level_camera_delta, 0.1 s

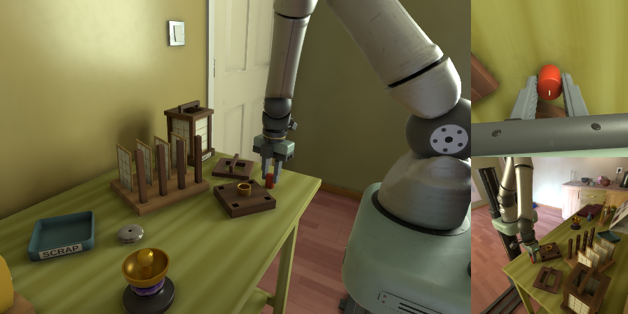R 122 407 792, 0 100 0, 79 0 -61, 27. Base. Camera 442, 2 40 92, 100 -4 0

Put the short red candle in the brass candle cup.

R500496500500500500496 B500500500
